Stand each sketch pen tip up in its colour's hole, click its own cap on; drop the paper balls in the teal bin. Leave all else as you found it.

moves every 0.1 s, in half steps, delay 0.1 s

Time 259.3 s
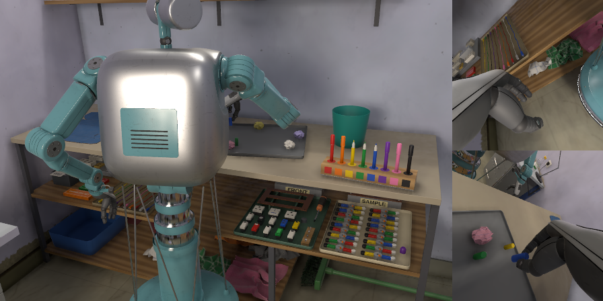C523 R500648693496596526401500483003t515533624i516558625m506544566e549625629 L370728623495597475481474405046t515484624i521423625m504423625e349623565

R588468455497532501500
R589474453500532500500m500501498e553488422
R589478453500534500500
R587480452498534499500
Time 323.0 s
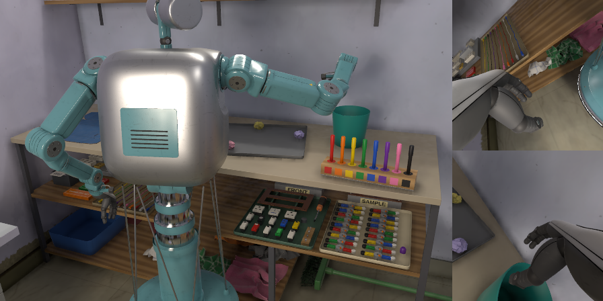C523 R605628689500598518501482598066t515506624i524587625m507587625e578602594 L370728623495597475481474405046t515484624i521423625m504423625e349623565

R410538534486490501500
R413546532487490499500
R420556529488492500500
R436568525491494499500
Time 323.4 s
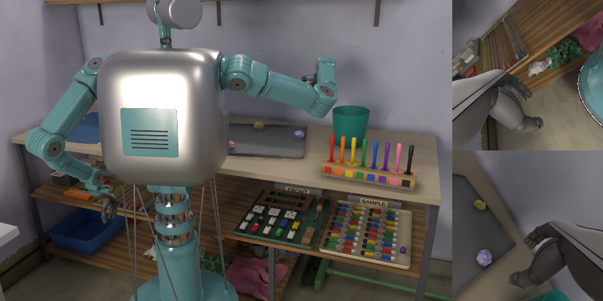C523 R586637696500600506493494600066t515506624i524587625m507587625e575607602 L370728623495597475481474405046t515484624i521423625m504423625e349623565

R452578518493494500500
R471578510
R485570505497498501500
R495558501498498499500
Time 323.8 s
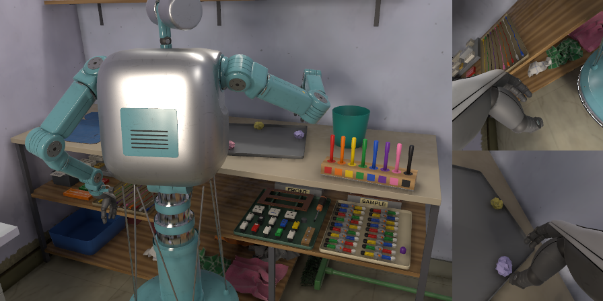C523 R575655701500600501489499599066t515506624i524587625m507587625e570615606 L370728623495597475481474405046t515484624i521423625m504423625e349623565

R500544500
R500524500
hold
hold
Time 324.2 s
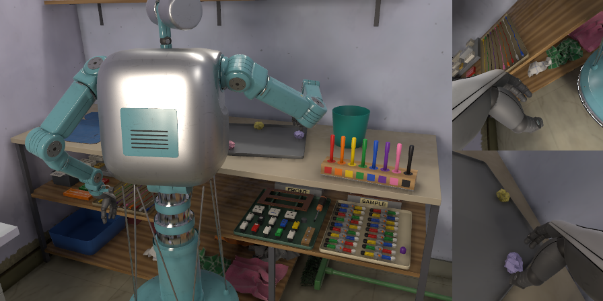C523 R574662701500600500488500599066t515506624i524587625m507587625e568617606 L370728623495597475481474405046t515484624i521423625m504423625e349623565

hold
hold
R503514499
R503530499t500504500i500497500m500497500
R502536501t500506500i500495500m500495500
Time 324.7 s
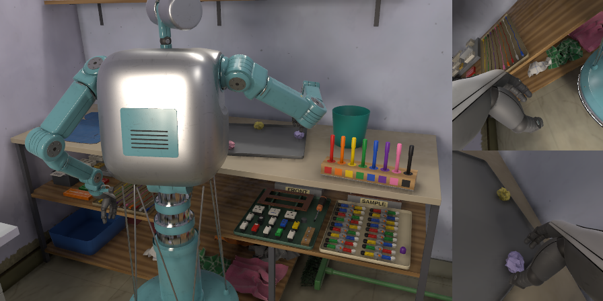C523 R575665701500600500488500599065t515507624i524586625m507587625e568618606 L370728623495597475481474405046t515484624i521423625m504423625e349623565

R500532500t500506500i500495500m500495500
R500522500t500505500i500495500m500495500
R500516500t500504500i500495500m500495500
R500510500t500504500i500495500m500495500
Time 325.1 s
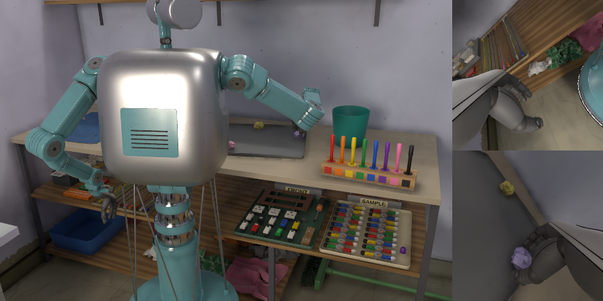C523 R575670701500600500488500599053t515513624i524581625m507581625e566620607 L370728623495597475481474405046t515484624i521423625m504423625e349623565

R500506500t500504500i500495500m500495500
Rt500504500i500495500m500495500
Rt500504500i500495500m500495500
Rt500504500i500495500m500495500
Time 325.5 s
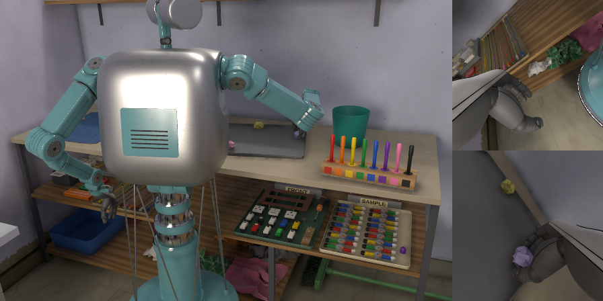C523 R575672701500600500488500599042t515517624i524574625m506575625e566620607 L370728623495597475481474405046t515484624i521423625m504423625e349623565

Rt500499500i500495500m499500500
R500502500i500495500m500501500
Rt500503500i500499500m500498500
Rt500509499m500496499
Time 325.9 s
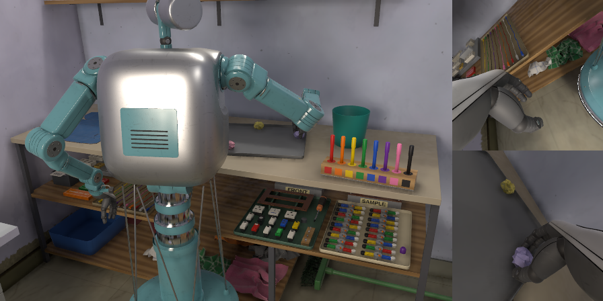C523 R575672701500600500488500599041t515516624i524570625m506574625e566620607 L370728623495597475481474405046t515484624i521423625m504423625e349623565

R500500500
R500496500t500507499i500499499
R500476500i499497499
R502450501t501506499m500496499
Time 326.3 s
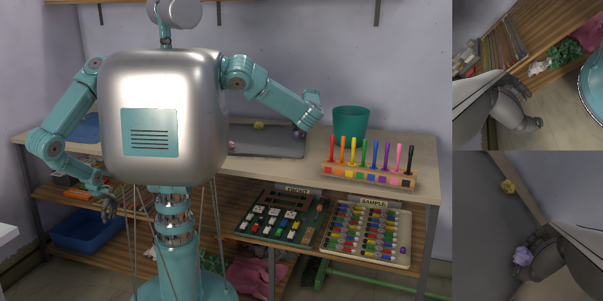C523 R575670701500600500488500599037t515520624i524571625m506573625e567620607 L370728623495597475481474405046t515484624i521423625m504423625e349623565

R503424499t501507499i499496500m500495499
R508408498
R515402495499500502500t500508499
R520398493i500496499m500495499
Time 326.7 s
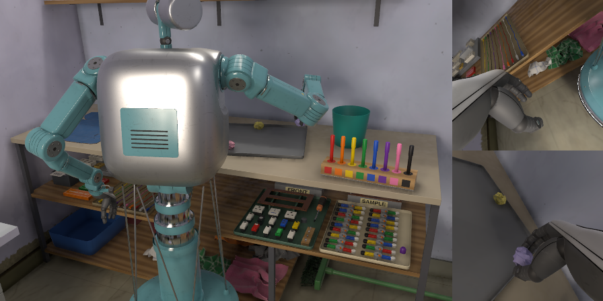C523 R576654700500600500488500599036t516520624i523570625m506571625e570615606 L370728623495597475481474405046t515484624i521423625m504423625e349623565

R535402488500502500500t500509499i500496499
R550410483500502500500i500495499m500495499
R568428476499504502500
R582442472499504502500
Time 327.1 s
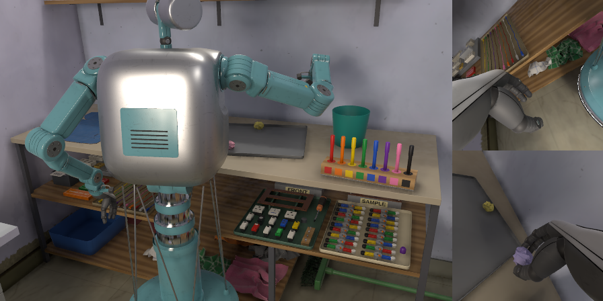C523 R585634697500600500489500599034t515521624i524569625m506571625e574606607 L370728623495597475481474405046t515484624i521423625m504423625e349623565

R590454470500506500500t501509498
R594464468500508500500
R597470467500512500500t501510498i499495499m500495499
R597474467500514500500
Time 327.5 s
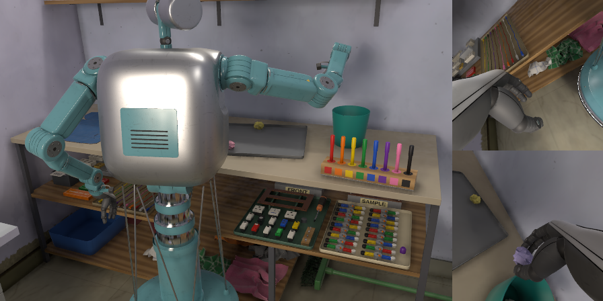C523 R604624690499600500495500600033t515522624i524569625m506570625e577599607 L370728623495597475481474405046t515484624i521423625m504423625e349623565

R595488466499516497500
R588506469499518497500
R564534478499516497500
R538554488499514497500t501507499i500497499m500497499
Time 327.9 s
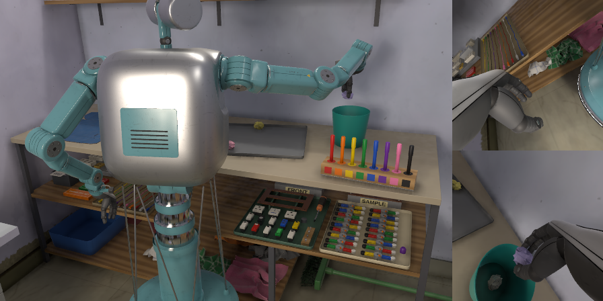C523 R624623683499600500507500600032t515522624i523568625m506569625e578593609 L370728623495597475481474405046t515484624i521423625m504423625e349623565

R516556496500512500500t500502500i500499500m500499500
R504546500500508500500t500499500i500501500m500501500
R500530500t500499500i500502500m500502500
R500514500t500498500i500502500m500502500
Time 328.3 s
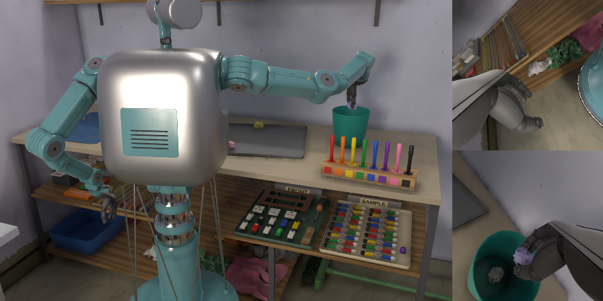C523 R627634682499600500514500599034t515521624i524569625m506570626e577596609 L370728623495597475481474405046t515484624i521423625m504423625e349623565

R500506500t500498500i500503500m500503500
Rt500494500i500507500m500507500
R499502502t500489500i500512500m500511500
Rt500487500i500514500m500513500
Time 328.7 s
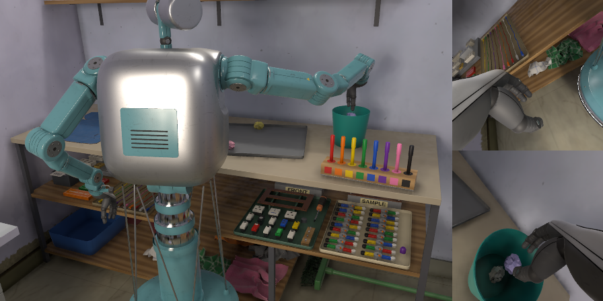C523 R627636682500600500514500599044t515517624i524575625m506576626e577597608 L370728623495597475481474405046t515484624i521423625m504423625e349623565

Rt500492500
Rt500496500
hold
hold
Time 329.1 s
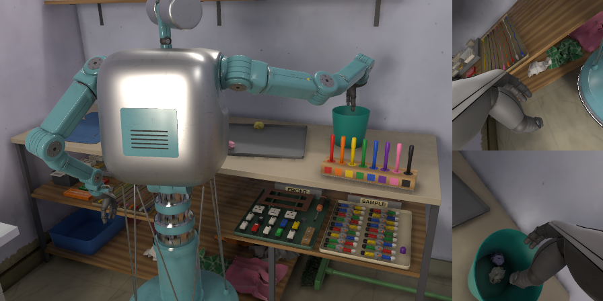C523 R627636682500600500514500599065t515507624i524587625m506587626e577597609 L370728623495597475481474405046t515484624i521423625m504423625e349623565

hold
hold
R495478501
R484458507499500497500
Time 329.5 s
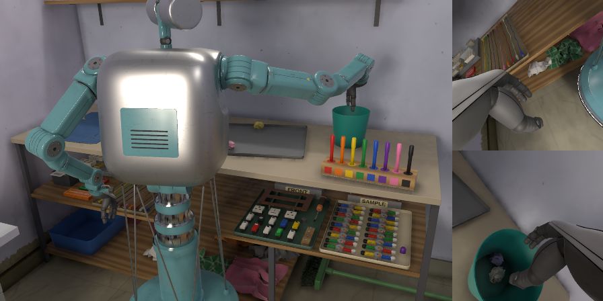C523 R627635682500600500514500599066t515506624i524587625m506587626e577597609 L370728623495597475481474405046t515484624i521423625m504423625e349623565

R462456521500498493500
R437472535499496490500e503504483
R422494544499494490500
R412510550499492490500
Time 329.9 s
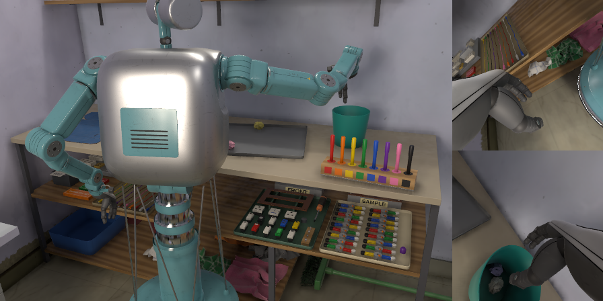C523 R617628688506600499512500599066t515506624i524587625m506587626e578597606 L370728623495597475481474405046t515484624i521423625m504423625e349623565

R408518552500490488500
R409522551500486488500
R409526551500484488500
R409528551500480488500
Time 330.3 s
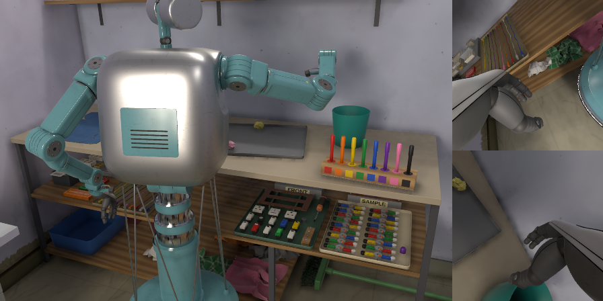C523 R598632699514599499503500600066t515506624i524587625m506587626e576602608 L370728623495597475481474405046t515484624i521423625m504423625e349623565

R410528549502476489500
R412528550501474491500
R412528550501472491500
R412528550502470492500
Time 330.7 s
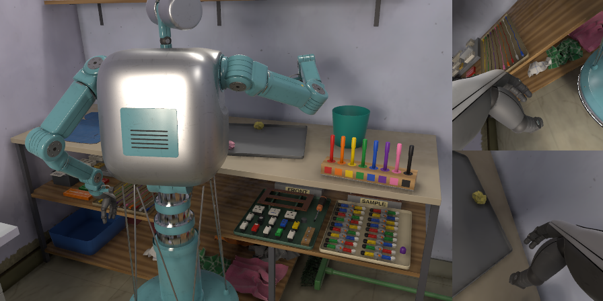C523 R579638710522598503486500599066t515506624i524587625m506587626e571607615 L370728623495597475481474405046t515484624i521423625m504423625e349623565

R414530546502466492500
R415530545501464494500
R418528544502464497500
R420526543502464497500
